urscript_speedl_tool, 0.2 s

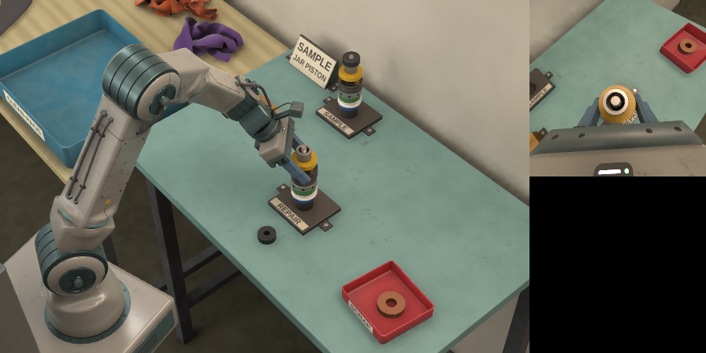R 34 1324 1268, 58 81 -6, -11 1 -99, 57. Camera 1455, -3 73 68, 100 4 0

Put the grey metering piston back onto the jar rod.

speedl(in_tool([-0.030, 0.005, 0.043, 0.00, 0.00, 0.00]), a=5)
rq_move(146)
